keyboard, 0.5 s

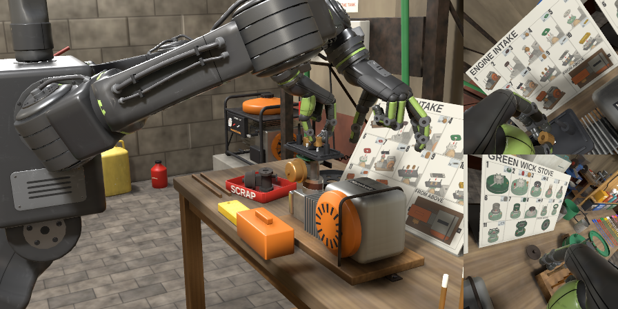R 256 212 864, 0 100 0, 85 0 -53, 96, tips 15 -9 124, 23 102 125, 6 103 125, -10 41 66, -21 39 60. L 175 256 1091, 0 100 1, -92 1 -40, 9, tips 15 -35 124, 24 -59 125, 6 -59 125, -10 -43 56, -22 -42 50. Base. Camera 474, -1 26 97, 100 4 0

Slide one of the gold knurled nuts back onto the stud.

L> a1 f5 s1 x9
